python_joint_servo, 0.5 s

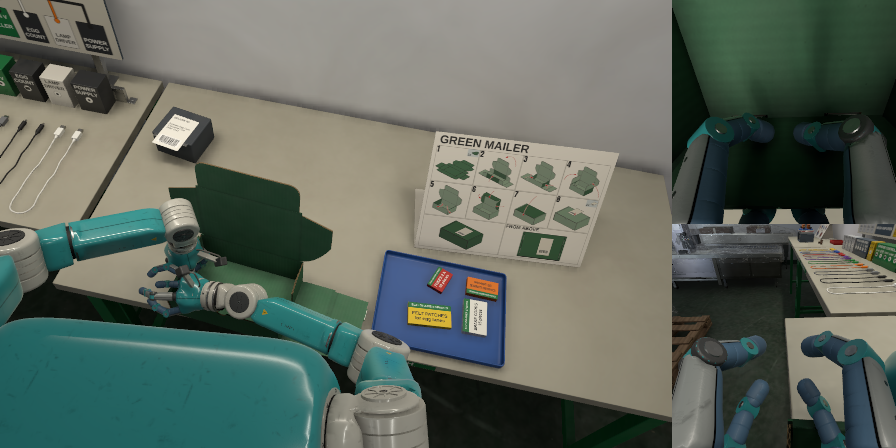R joints 36 11 -66 82 -89 14 -101, 370 167 967, 15 96 -22, 67 -27 -69, 40, tips 0 -28 123, 27 0 123, 0 25 122, -27 0 123. L joints 55 25 -69 79 -123 84 -87, 462 129 887, 3 9 -100, -86 -51 -7, 10, tips 0 19 118, 20 0 119, 0 -4 127, -4 0 127. Torso joints 590. Base. Camera -133 -191 1983, 57 -1 -82, 7 -100 6
right.servo_j([0.620, 0.199, -1.153, 1.432, -1.553, 0.246, -1.760])
right.gripper.move(0.040)
right.move_thumb(0.000, -0.028, 0.123)
right.move_index(0.027, 0.000, 0.123)
right.move_middle(0.000, 0.025, 0.122)
right.move_ring(-0.027, 0.000, 0.123)
left.servo_j([0.966, 0.444, -1.206, 1.376, -2.143, 1.472, -1.516])
left.gripper.move(0.010)
left.move_thumb(0.000, 0.019, 0.118)
left.move_index(0.020, 0.000, 0.119)
left.move_middle(0.000, -0.004, 0.127)
left.move_ring(-0.004, 0.000, 0.127)
torso.move(0.590)
base.move(0.000, 0.000, 0.000)

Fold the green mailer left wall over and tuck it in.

right.servo_j([0.587, 0.178, -1.132, 1.392, -1.480, 0.270, -1.876])
right.gripper.move(0.046)
right.move_thumb(0.000, -0.029, 0.123)
right.move_index(0.028, 0.000, 0.123)
right.move_middle(0.000, 0.033, 0.124)
right.move_ring(-0.028, 0.000, 0.123)
left.servo_j([0.963, 0.442, -1.207, 1.364, -2.142, 1.464, -1.523])
left.gripper.move(0.000)
left.move_thumb(0.000, 0.009, 0.112)
left.move_index(-0.002, -0.001, 0.104)
left.move_middle(0.000, 0.042, 0.084)
left.move_ring(0.043, -0.001, 0.083)
